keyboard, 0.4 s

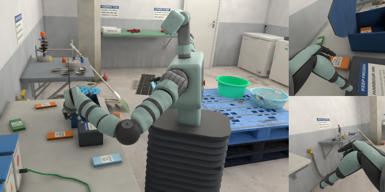R 96 565 1713, -83 45 -32, -47 -26 84, 61, tips 13 -11 103, 13 89 104, 5 37 63. L -296 555 1086, 24 92 31, 86 -6 -51, 61, tips 13 11 103, 13 -89 104, 5 -36 62. Base. Camera 668, 2 36 93, 100 -6 0

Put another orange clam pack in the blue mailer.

L> a60 f35 w18 i2 e16 x1
